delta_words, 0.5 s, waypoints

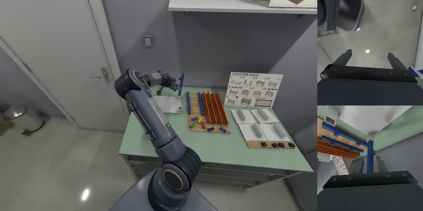R 132 595 703, 57 70 42, -65 7 76, 37. L -396 490 -306, 0 100 0, -43 0 -91, 110. Base. Head -45 48. Camera 742, 0 75 67, 100 0 0

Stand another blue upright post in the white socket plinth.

R right 4 down 14 near 26 tipnear 5 ccw 32 tipleft 6 L right 0 tipaway 0 B500500500 E501500
